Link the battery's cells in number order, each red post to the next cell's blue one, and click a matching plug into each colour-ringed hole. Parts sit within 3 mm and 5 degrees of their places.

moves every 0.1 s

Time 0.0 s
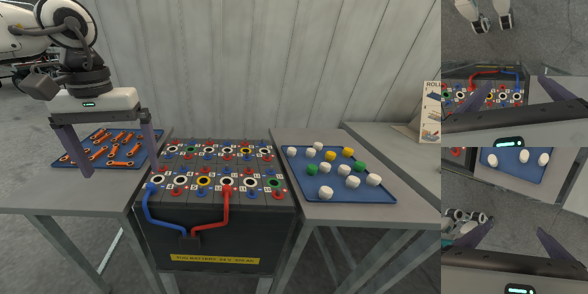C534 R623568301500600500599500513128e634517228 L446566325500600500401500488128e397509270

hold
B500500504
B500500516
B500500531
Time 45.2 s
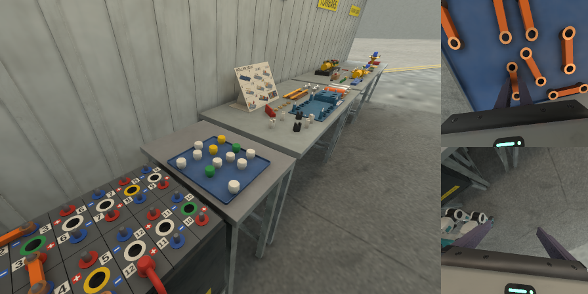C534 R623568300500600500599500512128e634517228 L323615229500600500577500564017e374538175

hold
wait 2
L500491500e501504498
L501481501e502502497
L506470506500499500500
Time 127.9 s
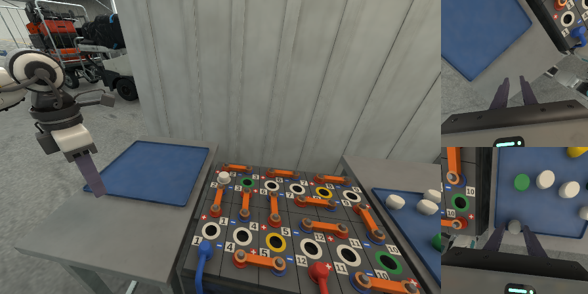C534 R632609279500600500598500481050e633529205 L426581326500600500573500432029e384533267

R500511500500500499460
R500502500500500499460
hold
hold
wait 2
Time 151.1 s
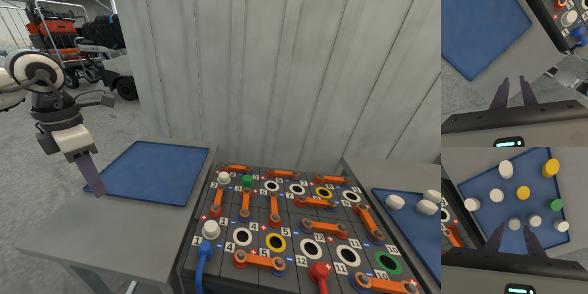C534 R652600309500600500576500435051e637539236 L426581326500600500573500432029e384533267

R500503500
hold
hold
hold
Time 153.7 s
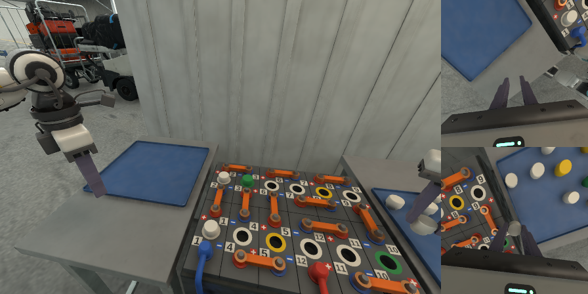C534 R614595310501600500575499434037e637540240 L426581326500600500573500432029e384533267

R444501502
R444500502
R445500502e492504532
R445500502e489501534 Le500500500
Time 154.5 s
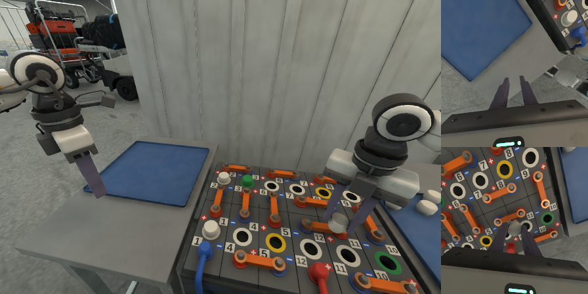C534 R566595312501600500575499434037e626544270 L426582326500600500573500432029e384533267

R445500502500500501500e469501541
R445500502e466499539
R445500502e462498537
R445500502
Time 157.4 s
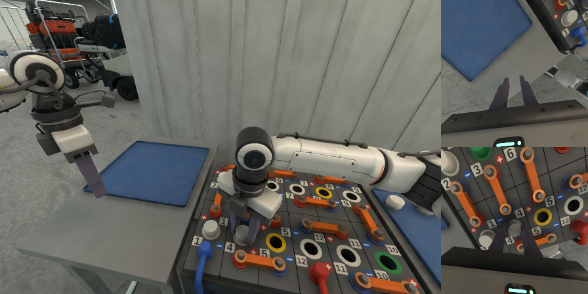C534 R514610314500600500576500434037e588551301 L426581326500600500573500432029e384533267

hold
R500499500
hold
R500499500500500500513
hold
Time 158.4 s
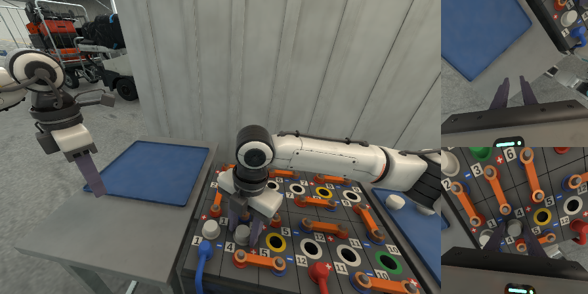C534 R515610314500600500575500434050e588550301 L426581326500600500573500431029e384533267

R500481500
R500484500
R500494500
hold
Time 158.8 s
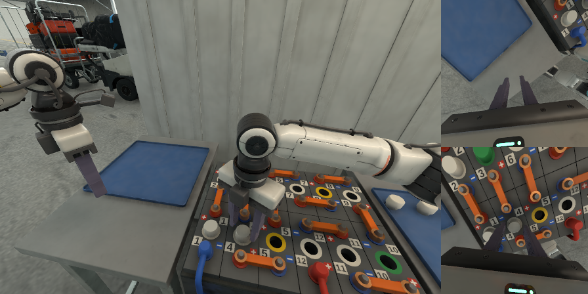C534 R515604314500600500575500434050e588548301 L426581326500600500573500432029e384533267

hold
R500500500500500500464
hold
hold
hold
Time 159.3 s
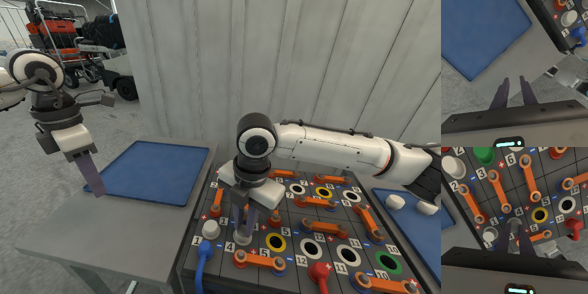C534 R515604314500600500576500434014e588548301 L426581326500600500573500432029e384533267

hold
hold
R500501500
R500505500
R500509500
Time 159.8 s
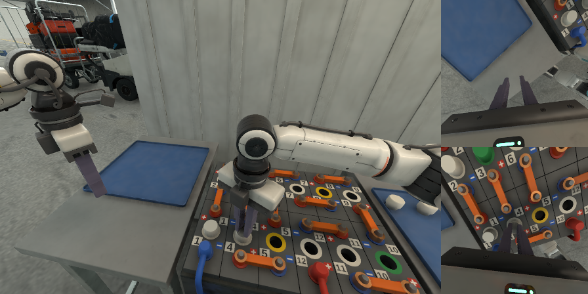C534 R515605314500600500575500434014e588548301 L426581326500600500573500432029e384533267

R500507500
hold
hold
R500515500
R500521500
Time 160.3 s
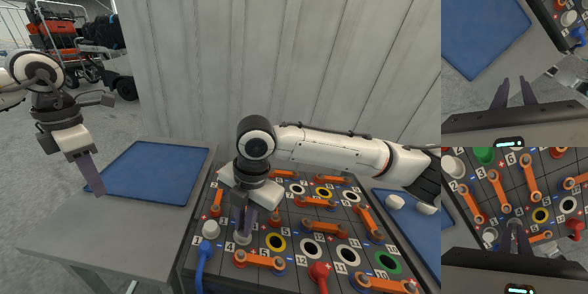C534 R514605314500600501575500434014e588549302 L426581326500600500573500431029e384533267

R501523500
hold
hold
hold
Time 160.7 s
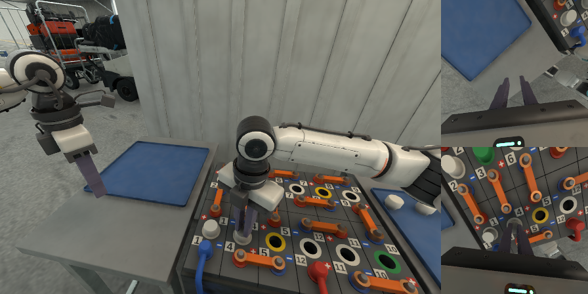C533 R514606315500600501576501434014e588549302 L426581326500600500573500432029e384533268

R500509500
R500498500
R500495500
hold
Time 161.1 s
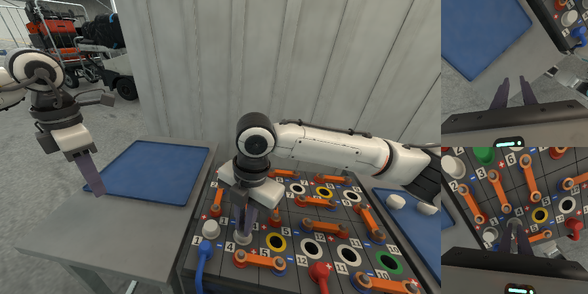C534 R515604314500600500576500434014e588548301 L426581326500600500573500432029e384533267

hold
hold
R506493501500500500536
R514487502501501500500
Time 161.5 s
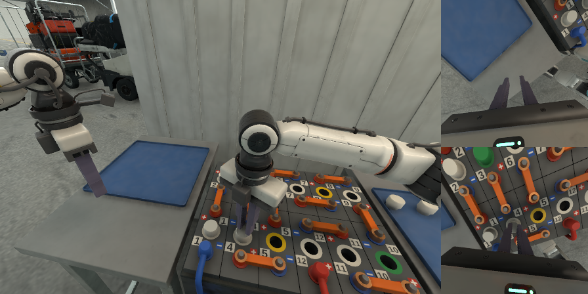C534 R516602314500600500575500434017e589548301 L426581326500600500573500431029e384533267

R527487506501502499500
R539492508501502498500
R548496510501502499500e536495480
R552499510501502499500e540495475
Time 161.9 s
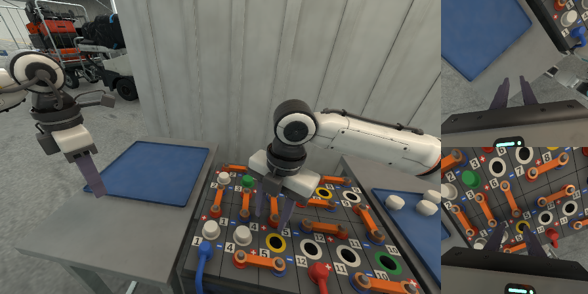C534 R534599318501600502573500432050e601546295 L426582326500600500573500431029e384533267

R553501511501503498500
R552501511501503498500
R552500511502502498500
R553500510502502498500
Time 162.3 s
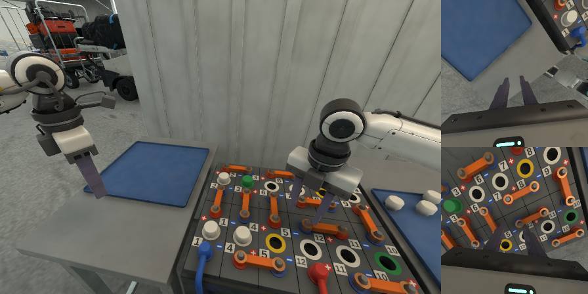C534 R557600322504600504571500429050e616545283 L426582326500600500573500432029e384533267

R553500510502503498500
R553500511501503498500
R552500511501503498500
R552500511501503498500
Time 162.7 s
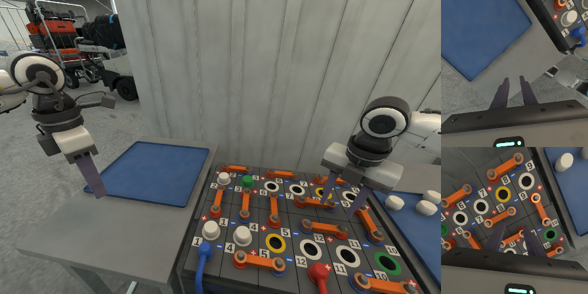C534 R580600327506600506567500426050e626545270 L426582326500600500573500432029e384533267

R552500511502502497500
R553500511502502497500
R553500511502503498500
R553500511501503498500
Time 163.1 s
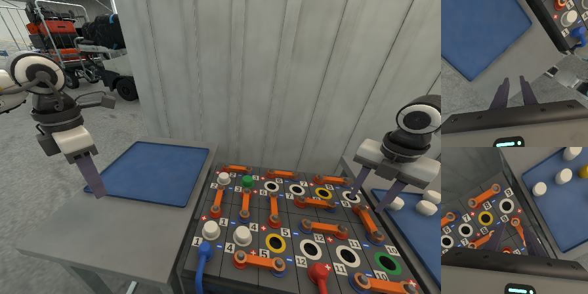C534 R603600331509599508565500424050e631544261 L426582326500600500573500432029e384533267

R552500511501503498500
R552500511502503498500
R553500511502503498500
R552500511502502498500
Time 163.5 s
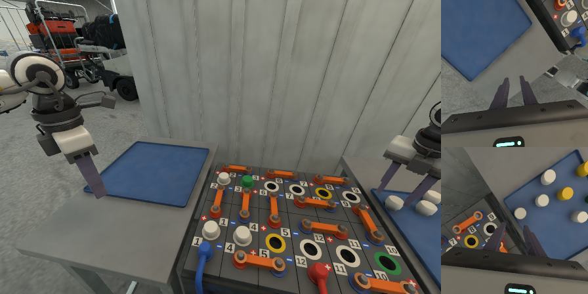C534 R626600336511599509562500421050e632544257 L426582326500600500573500432029e384533267

R552501511502502497500
R553500511502503497500
R552500511501503498500
R551500511501502498500e496498512
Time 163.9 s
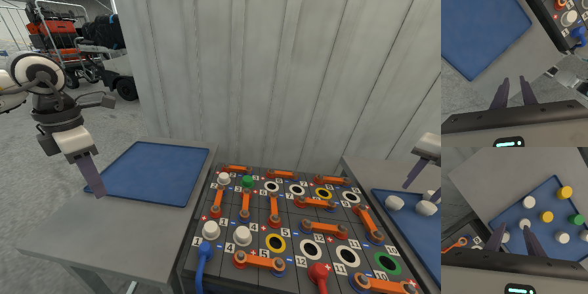C534 R649600340514599510559500419050e632544259 L426582326500600500573500432029e384533267

R548500511502502497500e495497514
R544499510502502497500e493498516
R534499508501502498500e492498516
R522500506
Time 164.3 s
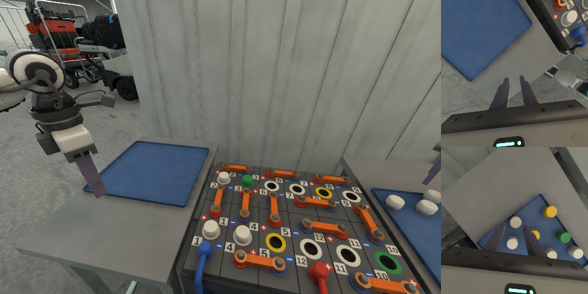C534 R666599343516598511556500417050e628542266 L426581326500600500573500432029e384533267

R511502504
R504504502
hold
hold
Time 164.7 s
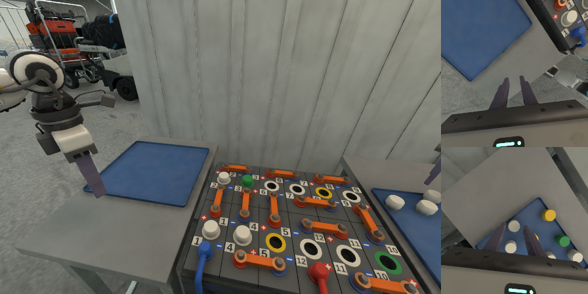C534 R668600344517598511556500417050e627542268 L426581326500600500573500432029e384533267

hold
R500517501
R500532501501501499460
R500526501501501500460
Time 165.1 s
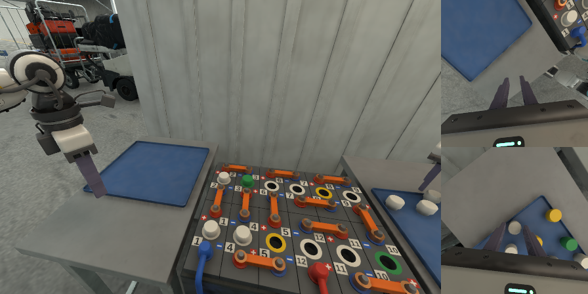C534 R668609344518598511556500417050e628545267 L426581326500600500573500431029e384533267

R500510500500500500460
R499502500
hold
hold
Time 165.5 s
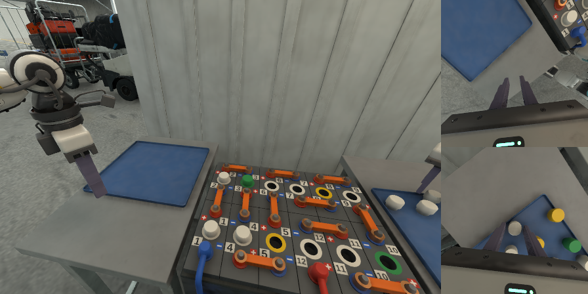C534 R668610344518598511556500417050e628545267 L426581326500600500573500432029e384533267

hold
hold
R500499500500500500490
R500499500500500500490
R500500500500500500490
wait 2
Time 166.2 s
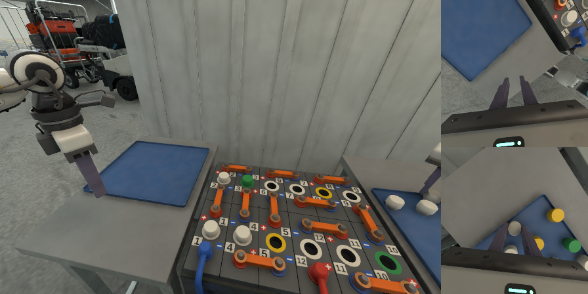C534 R668610344518598511556500417037e628545267 L426581326500600500573500432029e384533267

R500490500
R498479500
R492469501
R482466502
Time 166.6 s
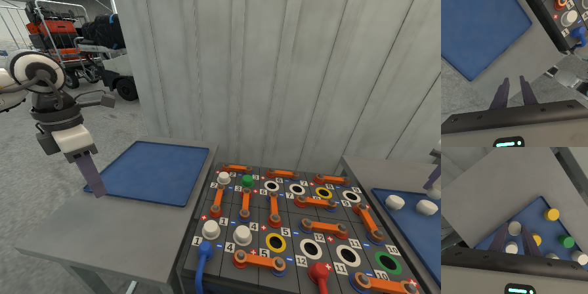C534 R666602345518598512556500417037e628543267 L426581326500600500573500432029e384533267

R467475504
R453487505
R447495506
R446499506500500501500e500499502
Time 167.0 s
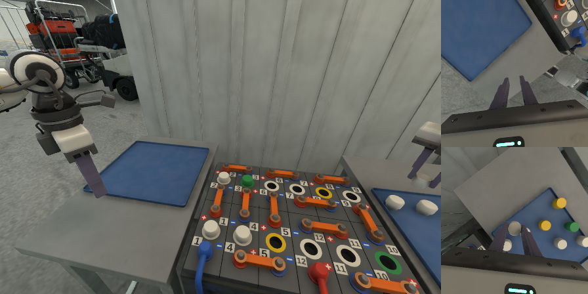C534 R648594347519598512556499417037e629542265 L426581326500600500573500432029e384533267

R445501506e498499505
R445501506e495500509
R445500506e492501513
R446500506e490502516
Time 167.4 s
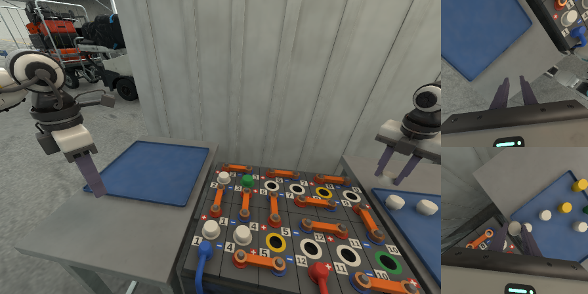C534 R625594349518598512556500417037e627542269 L426581326500600500573500432029e384533267

R446501505e489500518
R446501506
R446500506
R446500506
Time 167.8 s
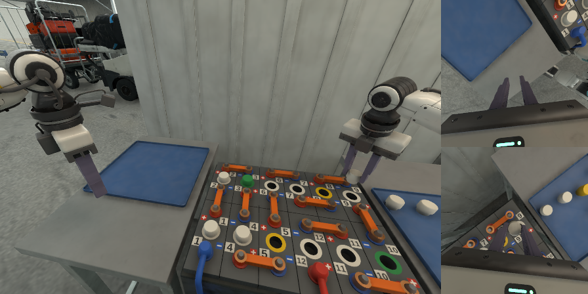C534 R601595352518598512556500417037e621543277 L426581326500600500573500432029e384533267

R446500506
R446500506
R446500506
R446500506e471498524
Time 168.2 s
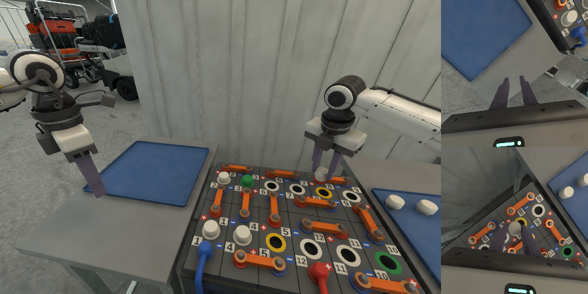C534 R577595355518598512556500417037e610544288 L426581326500600500573500432029e384533267

R446500506e469496523
R447500506
R450503506
R456505505
